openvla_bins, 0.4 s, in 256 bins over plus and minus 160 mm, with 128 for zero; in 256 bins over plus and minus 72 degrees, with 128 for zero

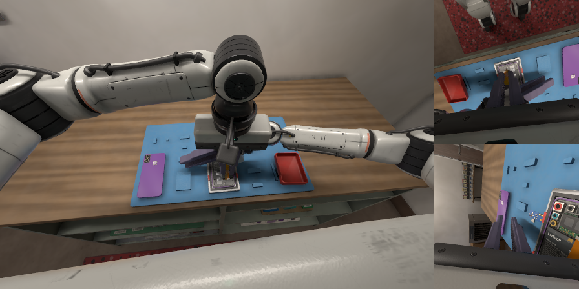R -95 54 513, -90 32 31, 43 50 75, 20. L 26 60 413, 0 59 81, -100 -1 0, 10. Base. Head -8 54. Camera 506, 0 -58 -81

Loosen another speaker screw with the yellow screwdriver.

128 128 128 128 128 128 39 129 127 128 128 74 53 0 128 128 128 128 128
